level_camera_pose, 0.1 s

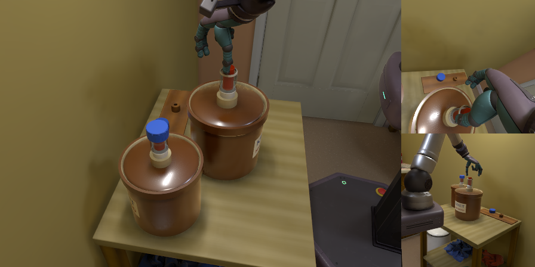R 30 353 632, -1 100 4, -58 -4 82, 68, tips 15 5 125, 24 89 126, 7 89 125, -10 40 66, -22 39 59. Base. Camera 670, 0 68 74, 100 0 0
R508588408499600504442496582068t500500500i500500500m500500500r500500500l500500500 B500500500

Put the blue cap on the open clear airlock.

R493595413499600504442496581069r500500499
